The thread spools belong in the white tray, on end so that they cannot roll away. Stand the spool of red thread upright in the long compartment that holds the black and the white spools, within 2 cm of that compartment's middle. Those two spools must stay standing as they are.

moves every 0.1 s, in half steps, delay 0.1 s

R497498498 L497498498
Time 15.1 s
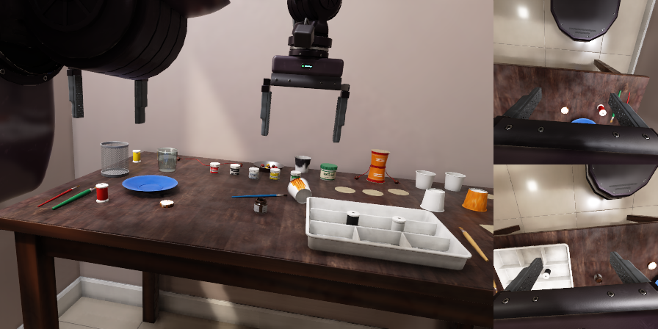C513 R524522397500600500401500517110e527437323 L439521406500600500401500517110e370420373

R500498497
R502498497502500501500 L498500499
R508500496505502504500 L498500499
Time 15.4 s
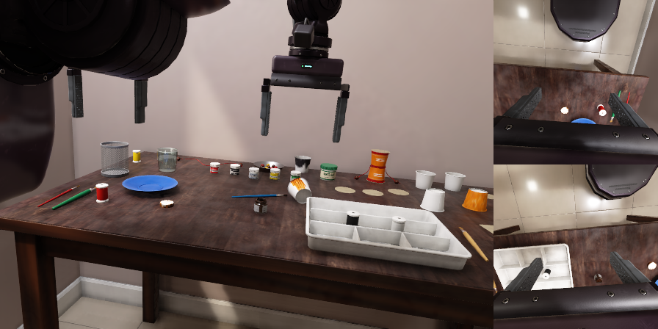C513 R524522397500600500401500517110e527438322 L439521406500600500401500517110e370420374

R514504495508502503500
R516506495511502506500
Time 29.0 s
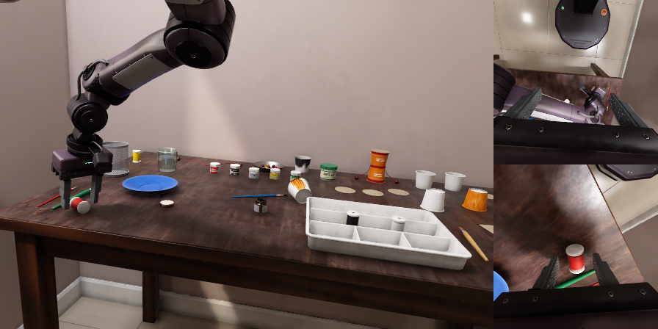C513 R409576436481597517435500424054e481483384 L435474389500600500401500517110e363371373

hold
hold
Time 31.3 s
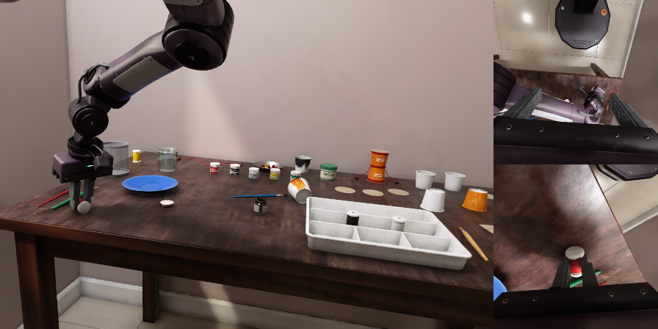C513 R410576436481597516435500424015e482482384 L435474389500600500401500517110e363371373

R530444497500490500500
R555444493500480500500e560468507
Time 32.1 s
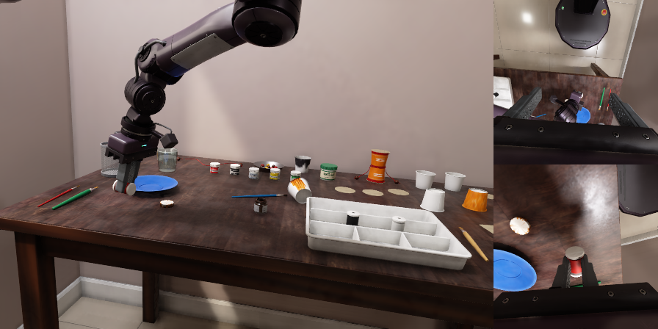C513 R441564435475596508469500405015e510471380 L436474389500600500401500517110e363371373

R586500492500464497500
R585498493498464499500
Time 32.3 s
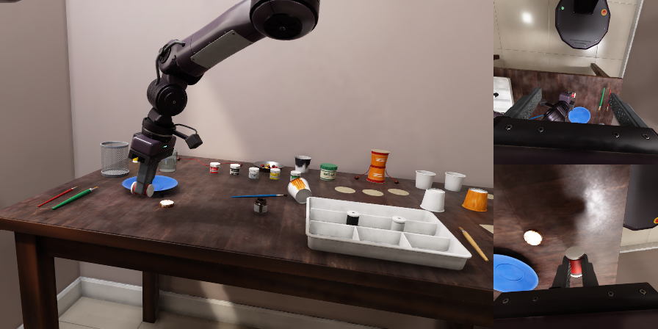C513 R450564434475597505483500401015e514469378 L435474389500600500401500517110e363371373

R585498493500462500500
R588498493500462500500
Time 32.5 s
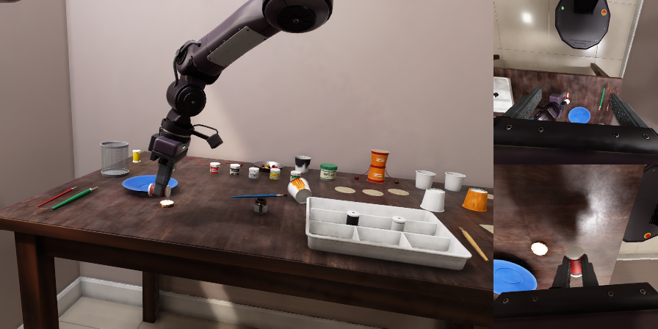C513 R460564433474597501497500400015e517466377 L435474389500600500401500517110e363371373

R588498493500462500500
R588500493500464500500e513474500
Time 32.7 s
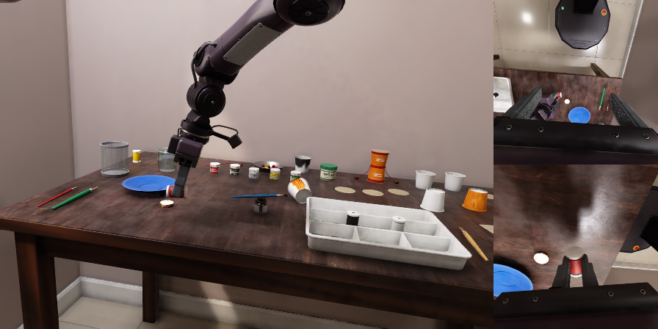C513 R470564433474597497512500401015e520464376 L436474389500600500401500517110e363371373

R590498492500464500500
R595498493501462498500
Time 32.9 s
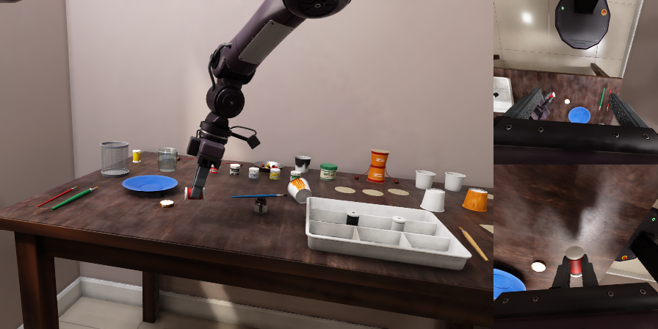C513 R480564432475597493525500403015e521461375 L436474389500600500401500517110e363371373

R600498492501462498500
R602500491498464499500
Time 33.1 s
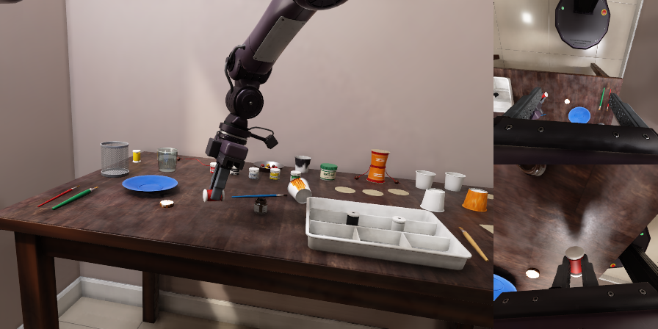C513 R491564431476597490540500408015e522459375 L436474389500600500401500517110e363371373

R598512493500468500500
R585528493501472498500
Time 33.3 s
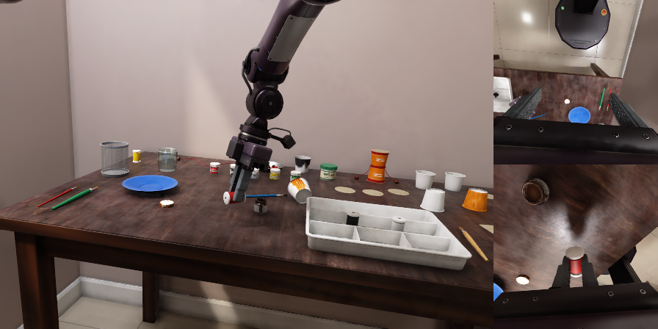C513 R503565431478597487551500414015e521459377 L436474388500600500401500517110e363371373

R552542497501482498500
R521548498
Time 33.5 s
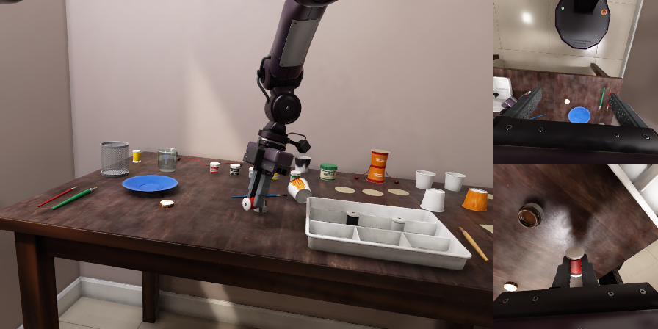C513 R511569430479597485559500419015e518461379 L436474389500600500401500517110e363371373

R504540498
R498524496
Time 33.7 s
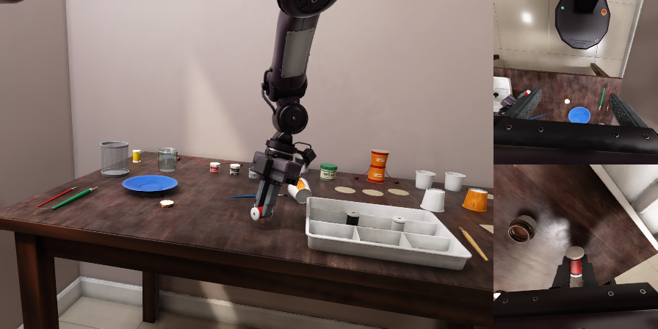C513 R513574430479597484560500420015e514465380 L436474389500600500401500517110e363371373

R498508496
R498500496
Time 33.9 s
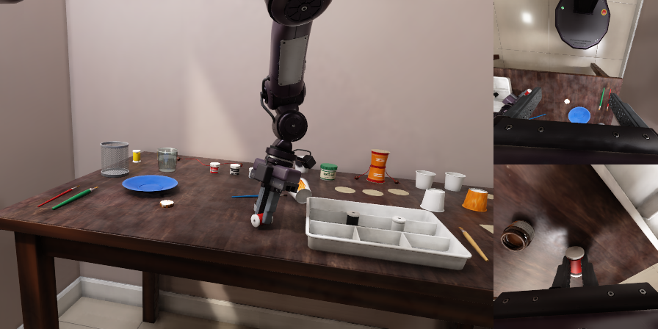C513 R513576430479597485560500420015e513465380 L435474389500600500401500517110e363371373

hold
hold
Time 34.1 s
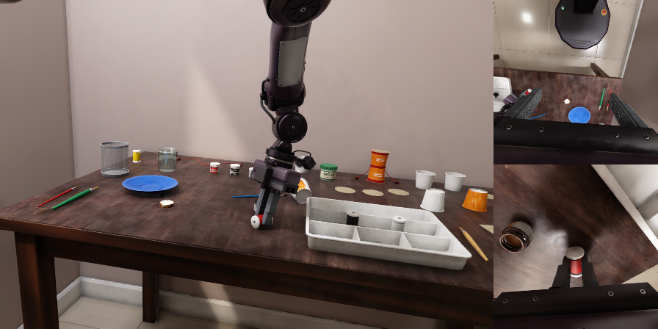C513 R513576430479597485560500420015e513465380 L436474388500600500401500517110e363371373

R498498496500498500539
hold
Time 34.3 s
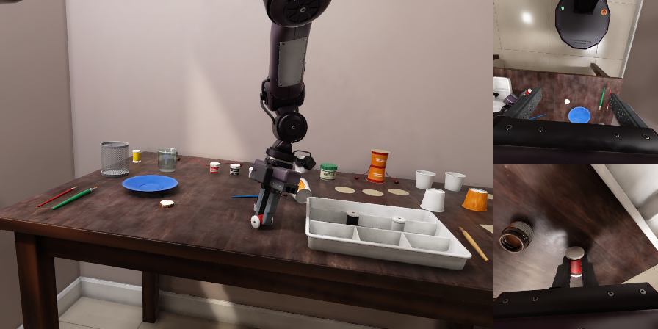C513 R513576430480597485560500420015e513465380 L436474389500600500401500517110e363371373

hold
hold
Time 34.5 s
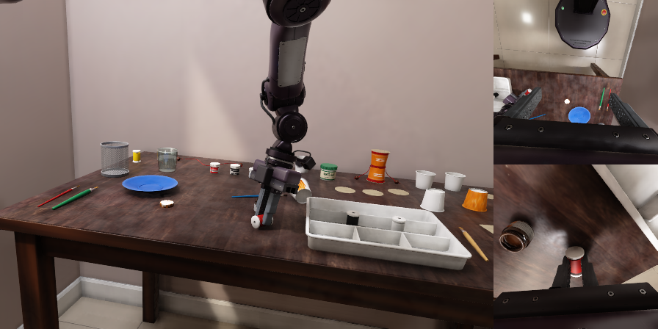C513 R513576430480597485561500421026e513466381 L435474389500600500401500517110e363371373

hold
hold
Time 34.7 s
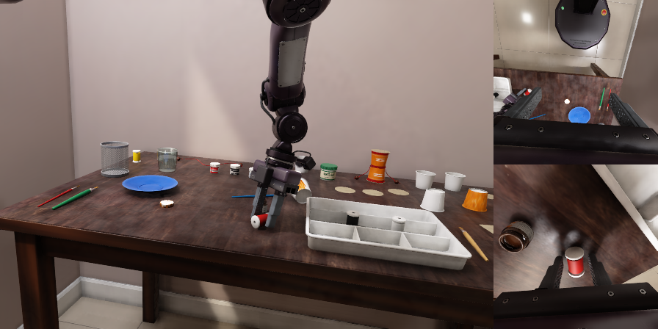C513 R513577430480597485561500421054e513466381 L436474389500600500401500517110e363371373

R496498495501500498500
R495494494510500487500
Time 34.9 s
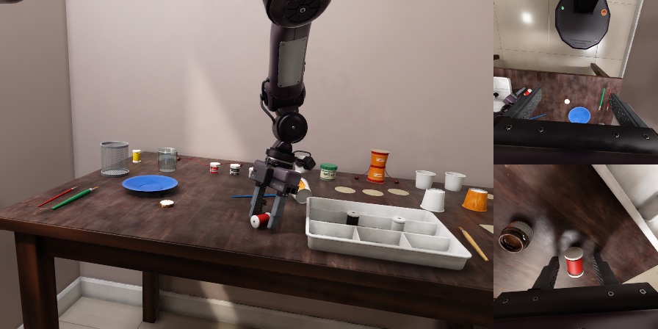C513 R513577430480597485561500421054e513465380 L436474389500600500401500517110e363371373

R495488494518500476500
R495484496521500471500
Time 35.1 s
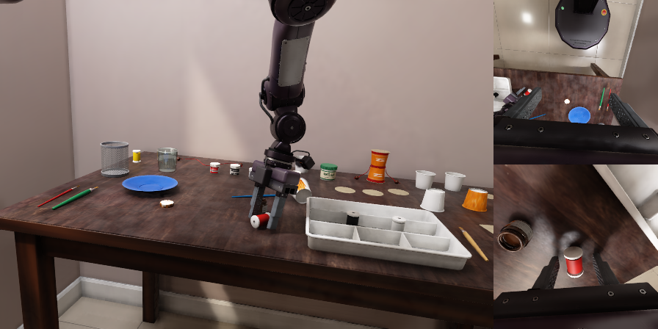C513 R513576430486598489561500421054e521463375 L435474389500600500401500517110e363371373

R495486496521500471500
R494486498523500472500
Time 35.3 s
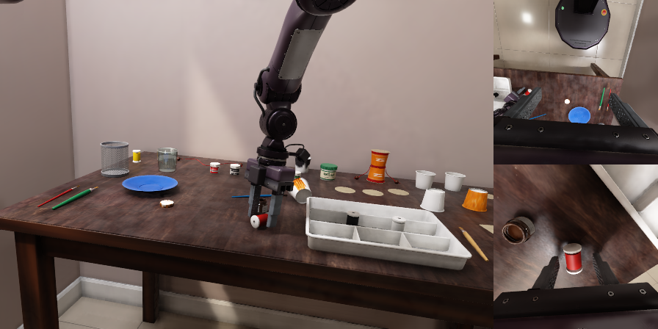C513 R513575429497600497561499421054e525460371 L436474388500600500401500517110e363371373

R494488498523500472500
R494490498521500471500
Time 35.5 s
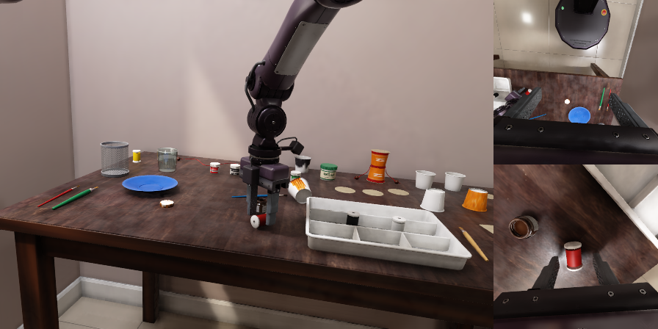C513 R512573429508600506561500421054e528459369 L435474388500600500402500517110e363371373

R495492496521500471500
R496492495523500470500e496500505
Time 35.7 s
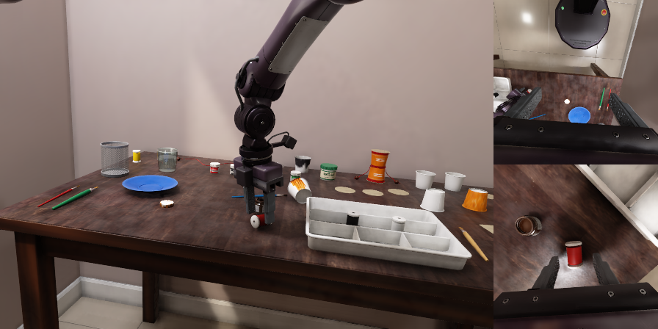C513 R512572430519597514561500421054e529459368 L435474389500600500401500517110e363371373

R495494494523500470500
R494494495521500471500
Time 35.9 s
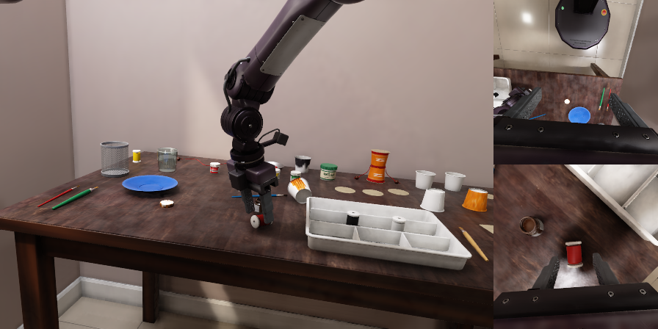C513 R511572429530593523561500421054e528459369 L436474389500600500401500517110e363372373

R492496494521500471500
R490498493521500471500
